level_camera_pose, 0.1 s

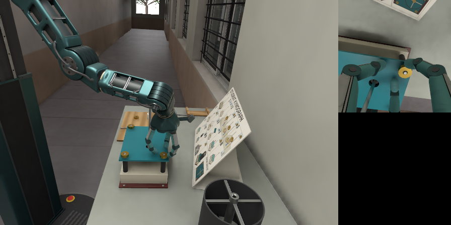R 9 454 624, 0 100 0, -29 0 -96, 41, tips 0 -28 152, 26 15 153, -25 15 153. Base. Camera 586, 3 44 90, 100 -6 0
R502613406500600500471500404041t500500500i500500500m500500500 B500500500

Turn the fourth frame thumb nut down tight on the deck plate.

R497614403500600501471501404039i498499499m501499500
